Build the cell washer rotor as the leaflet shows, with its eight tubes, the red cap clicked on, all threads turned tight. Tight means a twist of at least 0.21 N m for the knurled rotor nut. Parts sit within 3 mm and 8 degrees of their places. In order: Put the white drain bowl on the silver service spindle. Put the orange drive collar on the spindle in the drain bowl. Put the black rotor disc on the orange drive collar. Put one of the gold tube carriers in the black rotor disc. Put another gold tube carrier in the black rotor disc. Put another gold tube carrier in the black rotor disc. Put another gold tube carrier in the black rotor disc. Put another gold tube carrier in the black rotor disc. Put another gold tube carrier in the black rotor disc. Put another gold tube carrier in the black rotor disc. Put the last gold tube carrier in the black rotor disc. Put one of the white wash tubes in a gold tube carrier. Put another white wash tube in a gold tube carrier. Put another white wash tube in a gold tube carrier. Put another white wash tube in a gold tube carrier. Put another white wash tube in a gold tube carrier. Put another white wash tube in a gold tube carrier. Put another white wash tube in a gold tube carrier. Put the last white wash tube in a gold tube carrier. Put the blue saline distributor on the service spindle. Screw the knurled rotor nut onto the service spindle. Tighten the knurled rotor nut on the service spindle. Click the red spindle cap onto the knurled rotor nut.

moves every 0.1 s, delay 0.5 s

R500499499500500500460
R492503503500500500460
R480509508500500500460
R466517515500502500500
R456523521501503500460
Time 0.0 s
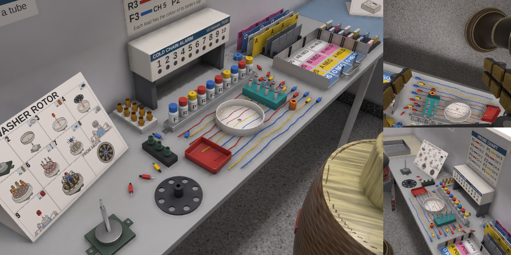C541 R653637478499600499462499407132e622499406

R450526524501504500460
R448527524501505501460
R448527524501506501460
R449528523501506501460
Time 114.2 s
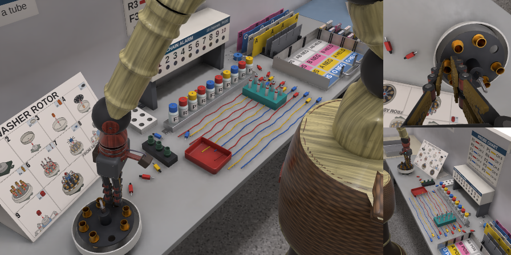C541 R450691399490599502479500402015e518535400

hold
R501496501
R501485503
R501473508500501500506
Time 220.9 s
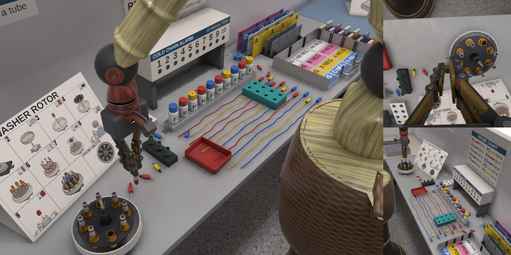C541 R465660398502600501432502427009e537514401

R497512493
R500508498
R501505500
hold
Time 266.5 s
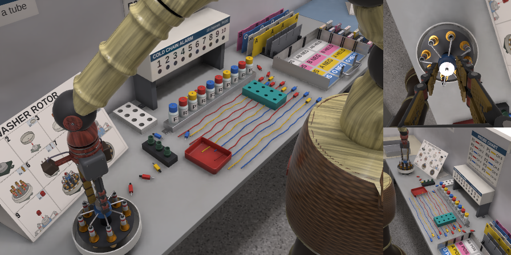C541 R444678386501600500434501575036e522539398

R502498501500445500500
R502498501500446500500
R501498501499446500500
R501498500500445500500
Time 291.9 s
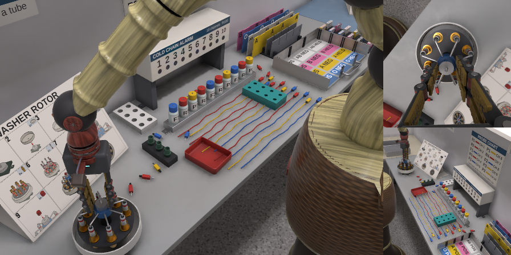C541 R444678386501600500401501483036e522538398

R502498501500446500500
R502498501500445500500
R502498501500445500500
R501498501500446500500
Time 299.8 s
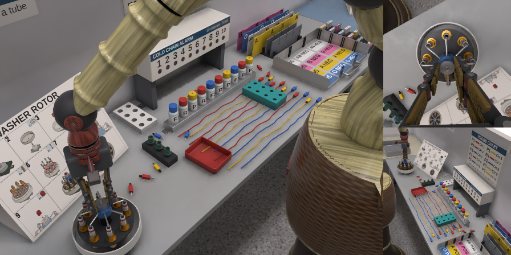C541 R445678386501600500409501459028e521538398

R501498501500535500500
Re500507501
hold
R500497501500501501500
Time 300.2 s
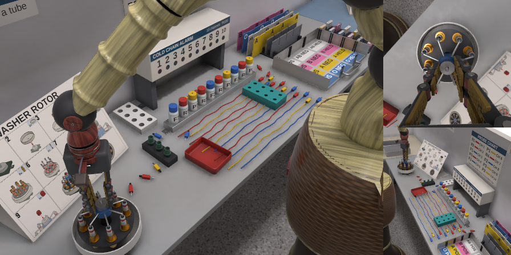C541 R445678386502600500400502497028e521538398

hold
R500497501500501501510
hold
hold
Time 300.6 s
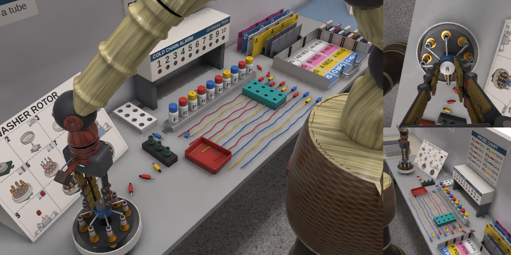C541 R445678386502600500407502536028e521538398

hold
R501498500
hold
R503496500
R502484501
R503473504500500500492
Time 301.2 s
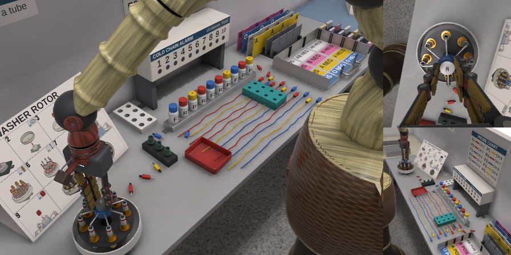C541 R444678386501600500407501537030e522538398

R509472521500499500500
R517480541500498499500
R521488557501495499500
R523492563502492499500
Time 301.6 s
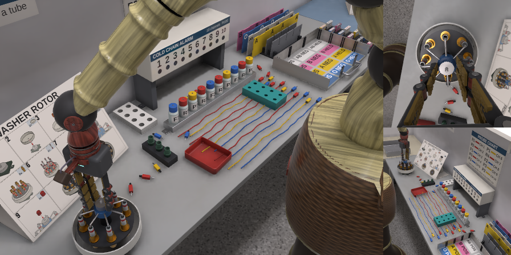C541 R444678386501600500407501537038e522538398

R525495565502490499500
R525496565502489499500
R525498565503487499500
R525499564504486499500
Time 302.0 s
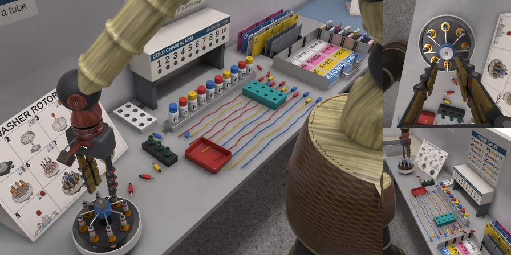C541 R447669393501600500407501536038e527530402

R524499565504486500500
R524500565504485500500
R525501566504484500500
R525502565504483499500
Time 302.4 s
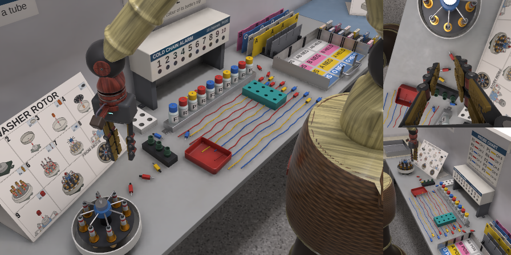C541 R457667420501600501403501523030e533525415

R524503565504483500500
R524505565504483500500
R525506565504483500500
R525506565504483500500
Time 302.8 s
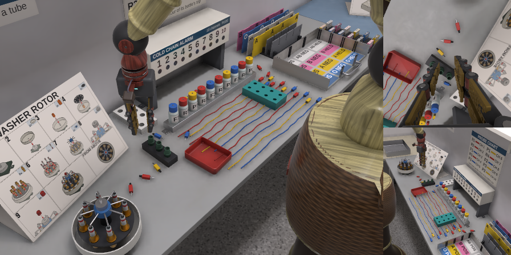C541 R466667446500600505400500503030e538522427

R525507565504483501500
R524509565504483501500
R524511565503484501500
R523512564503485501500
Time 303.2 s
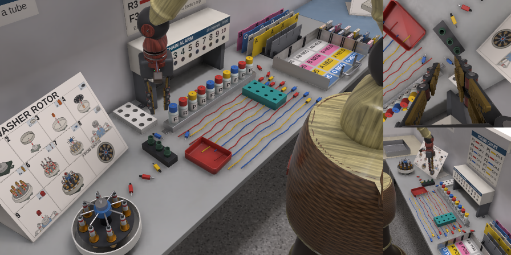C541 R476669473498600509402500479030e542522439

R522514563503485502500
R523516559503486501500
R521518554503488501500
R518518548503490501500
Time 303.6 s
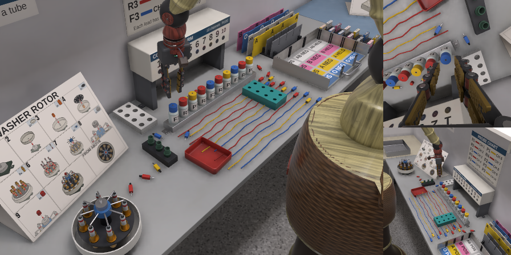C541 R485673500495599512410500456030e547525453

R516521543503492501500
R515524539503493501500
R513528533502494501500
R511530527501495501500
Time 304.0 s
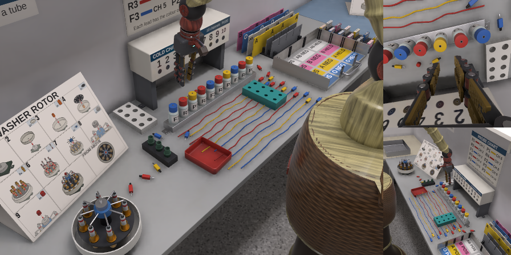C541 R495679525490599512421500438030e551532468

R507530518501497501500
R504529511
R502522504
R501515500
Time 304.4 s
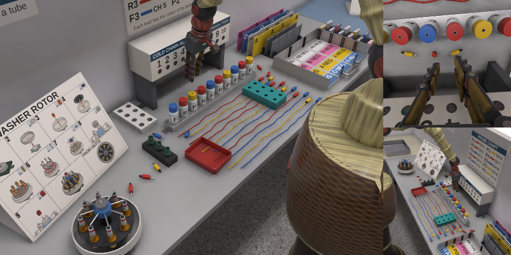C541 R501688544487598513430500429030e554541480

R500506498501500500500
R500501498
hold
hold
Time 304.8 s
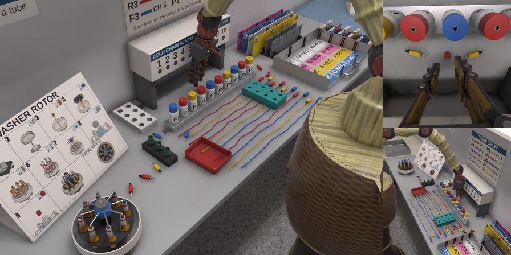C541 R505701554485598512433499426030e555553489

hold
hold
R500498497
hold
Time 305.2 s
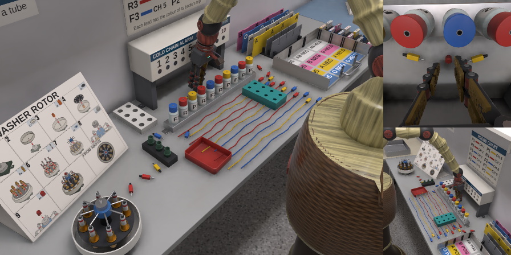C541 R505706554485598513433500426030e554556490

hold
R500498499
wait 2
R500503498
R500510497
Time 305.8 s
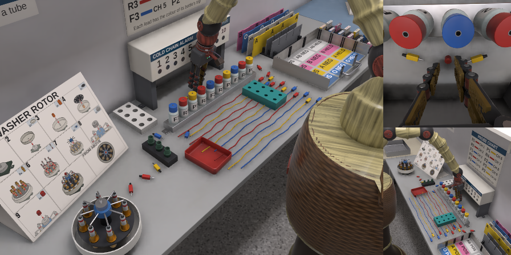C541 R504706553485598513433500426030e554556489

R500514497
R500514498500500500478
R500508498
hold
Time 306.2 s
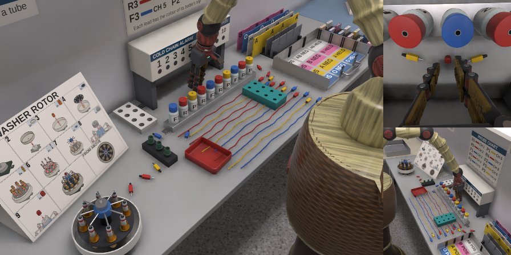C541 R504706554485598513433500426030e554557489

hold
hold
hold
hold
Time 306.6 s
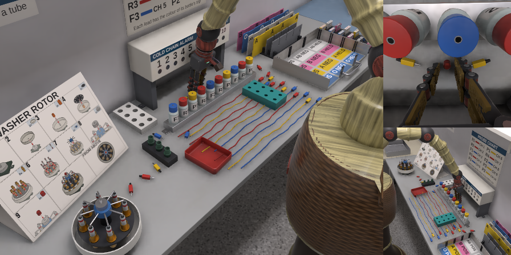C541 R504712553486598513433500426030e552561491

hold
R501498499
hold
R501497499
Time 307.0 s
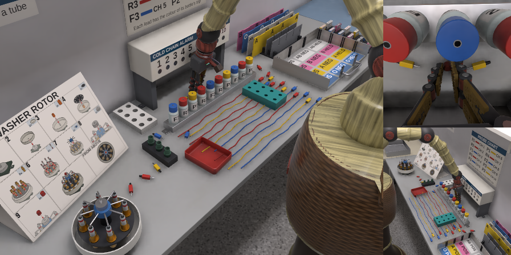C541 R504713553486598513433500426015e552562491

R500488498
R500477497
R499469495
R498467491
R496467486
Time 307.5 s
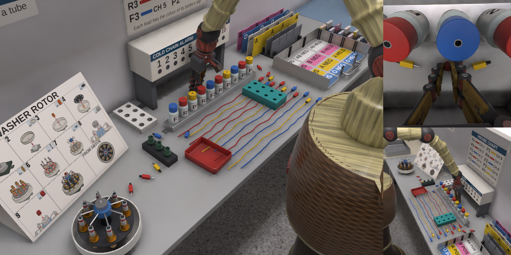C541 R504713553486598513433500426014e552562491

R494467481
R492467474
R489466468
R487468463
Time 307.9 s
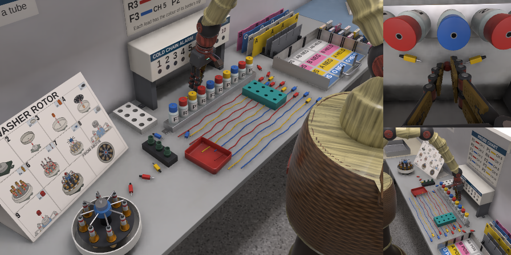C541 R504706552485598514433500426014e553556489

R486470459
R485473453
R482474447
R480476441
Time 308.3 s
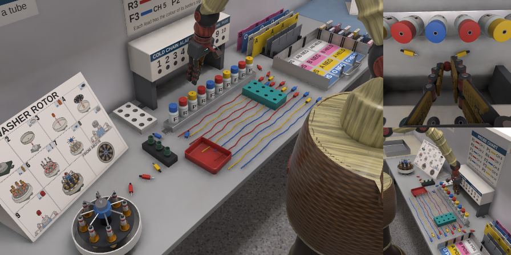C541 R501692545485598514433500426014e554544482

R479477439
R479480438
R479482438
R479485437
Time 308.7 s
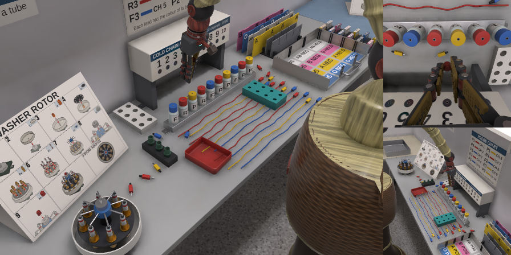C541 R495680529485598514433501426014e553532470

R478487437
R478489437
R478490437
R478491437
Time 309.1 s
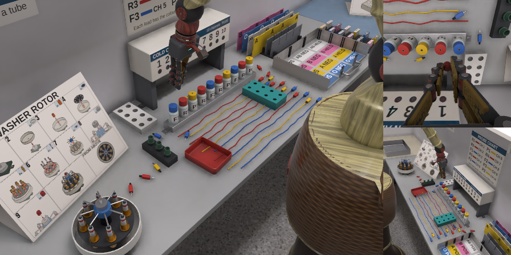C541 R487671504486598514433501426014e551523454

R478492437
R478493437
R479493437
R479495437
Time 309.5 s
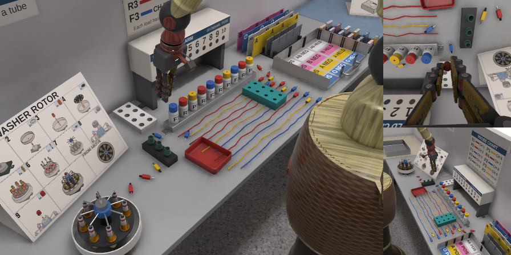C541 R478666479486598514433502426014e549518439

R479496437
R478497437498500501500
R478498437
R478500438
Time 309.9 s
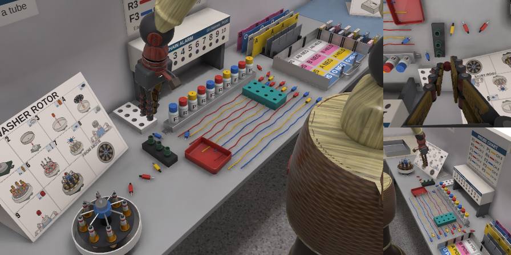C541 R469663453486598515433502426014e546516426

R479501438
R480502440
R481503443
R485504454
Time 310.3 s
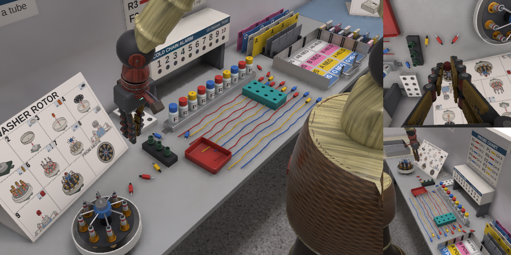C541 R460662427486598515433502426014e542518414

R490506467
R495507481
R498506491
R500505497
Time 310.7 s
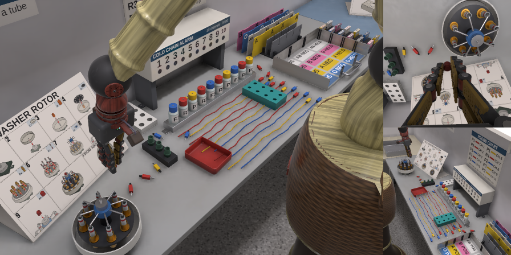C541 R450663401486598514433501426014e537522401

R501504499
R501502500
hold
hold
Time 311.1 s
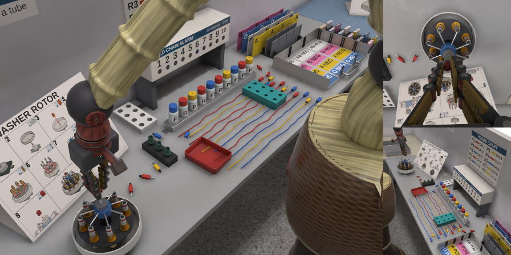C541 R445666386486598514433501426014e532527394

hold
hold
R502498501
R503498502
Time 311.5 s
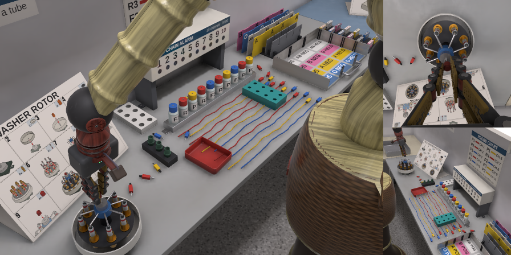C541 R445668385486598513433501426014e531529393

hold
R502498502
hold
R502498501
hold
R502501501
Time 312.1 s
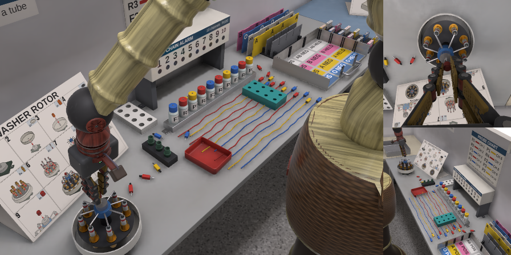C541 R445668385486598513433501426014e531529393

R502507501
R502510501
R501508501
R501505500
R502505500
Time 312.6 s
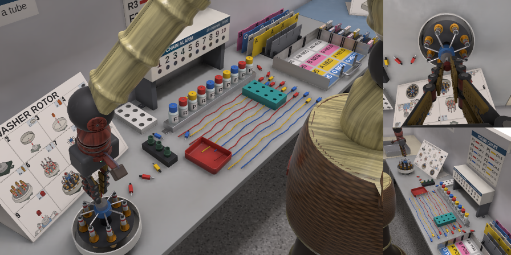C541 R445668385486598513433500426014e531529393

R502505501
R502505501
R502504500
hold
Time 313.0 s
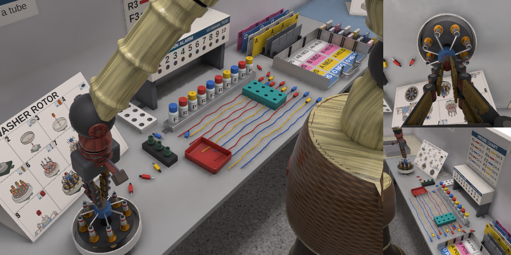C541 R445672385486598514433501426014e530531393

hold
hold
R502499500
R502496500
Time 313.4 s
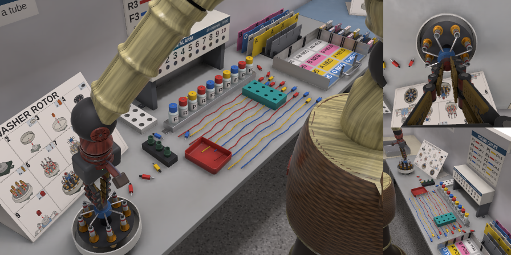C541 R445674385485598514433500426014e529532393

R502495500
hold
hold
R502495500500499501514
hold
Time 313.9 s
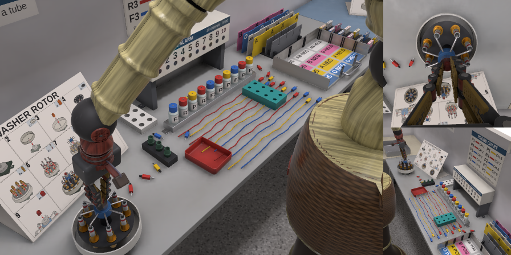C541 R445674386486598514433500426014e529533393

R502495500500500500500
hold
hold
hold
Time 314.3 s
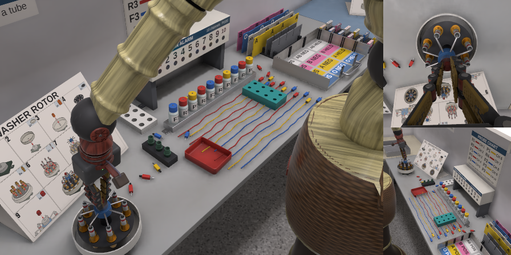C541 R445674386486598514433500426014e529532393

hold
hold
R502490501
R502477501
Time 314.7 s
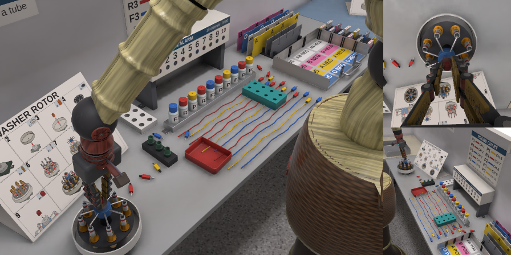C541 R445673385485598513433500426023e530532393

R504461498498500498540
R509449494495500494540
R513445491492500491540
R513445490491500489540
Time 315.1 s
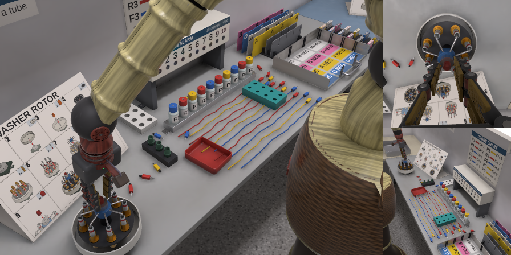C541 R445674385485598514433500426028e529532393

R511455491492500490540
R508470493495500494500
R506485496
hold
